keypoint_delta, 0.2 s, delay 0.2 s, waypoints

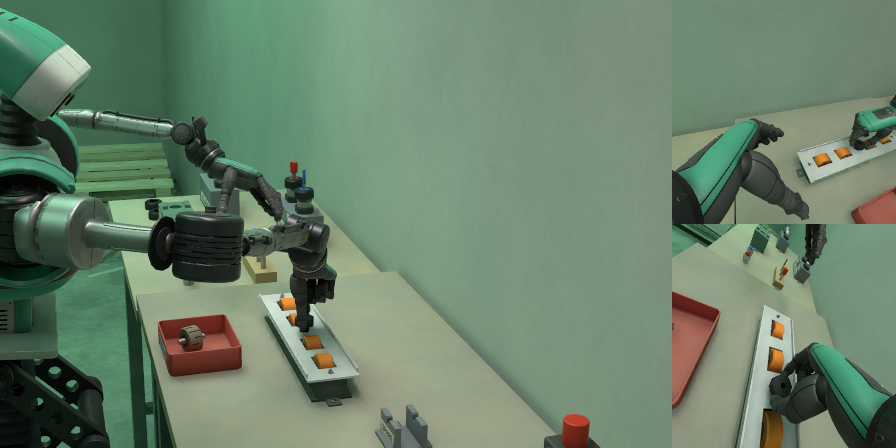R -54 723 1756, 0 100 -1, 9 1 100, 16, tips 16 26 124, 15 69 125, 6 45 62, -10 43 56, -22 42 51. L -171 604 2014, 17 77 -62, -97 2 -24, 96, tips 15 12 123, 21 -105 124, 4 -106 126, -13 -107 122, -27 -101 104. Base. Camera 796, 0 30 96, 100 -1 0

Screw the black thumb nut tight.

R502500498489501520508500483t500519494i503479494m500499501r500500500l501499501 L501500500500500499500500499t500500500i500500500m500500500r500500500l500497499 B500499500
